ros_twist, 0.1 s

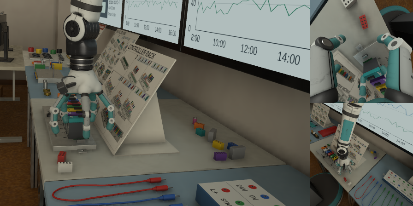R 262 -235 853, 5 0 -100, -1 100 0, 123, tips 0 -72 146, 68 -22 147, 34 59 147, -35 59 147, -68 -22 147. Base. Camera 124 -1185 1160, 32 92 -24, 95 -31 9

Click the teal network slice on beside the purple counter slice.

twist: {linear: {x: 0.000, y: 0.000, z: 0.000}, angular: {x: 0.00, y: 0.00, z: 0.00}}
gripper: {position: 0.106}
thumb: {thumb_x: 0.000, thumb_y: 0.000, thumb_z: 0.000}
index: {index_x: 0.000, index_y: 0.000, index_z: 0.000}
middle: {middle_x: 0.010, middle_y: 0.002, middle_z: -0.008}
ring: {ring_x: -0.024, ring_y: -0.005, ring_z: 0.000}
little: {little_x: 0.000, little_y: 0.000, little_z: 0.000}
cmd_vel: {linear: {x: 0.000, y: 0.000}, angular: {z: 0.00}}
